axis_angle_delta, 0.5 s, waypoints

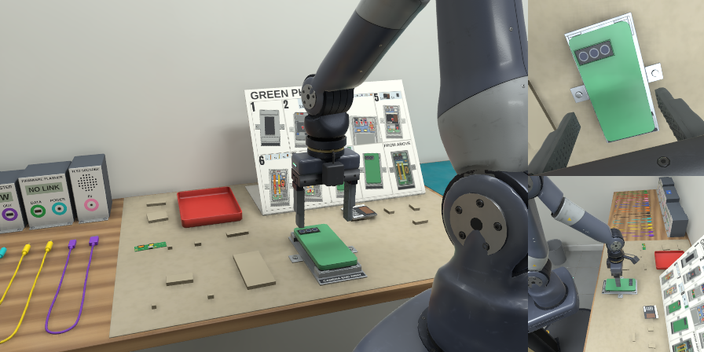R 388 -74 82, 0 0 -100, -46 -89 0, 82. Base. Camera -87 488 427, 71 -62 -34, -67 -74 -3

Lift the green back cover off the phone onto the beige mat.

position: 0.4 -0.3 -5.0; rotation: 0.72 -0.06 0.69 0.2
base: 0.0 0.0 0.0
